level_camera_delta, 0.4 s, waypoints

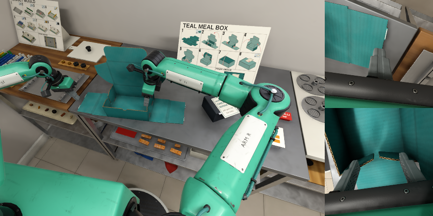R -87 573 489, -21 98 7, 17 -3 98, 72. L -451 603 523, 22 97 4, -96 21 17, 0. Base. Camera 1521, -3 80 59, 100 3 0

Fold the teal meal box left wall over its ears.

R501517498498500500502 L485540504495507526500 B500500500
